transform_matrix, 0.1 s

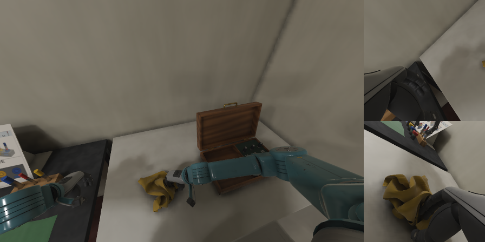R 370 -70 829, 0 0 -100, 71 71 0, 32, tips 15 23 124, 24 70 125, 6 69 125. L 417 271 929, 0 0 -100, -100 0 0, 43, tips 15 -18 124, 24 -76 125, 7 -76 125. Base. Camera 127 -26 1440, 73 -23 -64, -31 -95 0
right matrix: -0.706 0.708 0.001 0.370 0.708 0.706 0.001 -0.070 0.000 0.001 -1.000 0.829; gripper: 0.032; thumb: 0.015 0.023 0.124; index: 0.024 0.070 0.125; middle: 0.006 0.069 0.125
left matrix: 0.002 -1.000 -0.003 0.417 -1.000 -0.002 0.004 0.271 -0.004 0.003 -1.000 0.929; gripper: 0.043; thumb: 0.015 -0.018 0.124; index: 0.024 -0.076 0.125; middle: 0.007 -0.076 0.125
base: 0.000 0.000 0.000

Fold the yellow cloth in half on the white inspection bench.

right gripper: 0.024; thumb: 0.015 0.027 0.124; index: 0.024 0.066 0.125; middle: 0.006 0.064 0.125
left middle: 0.007 -0.075 0.125
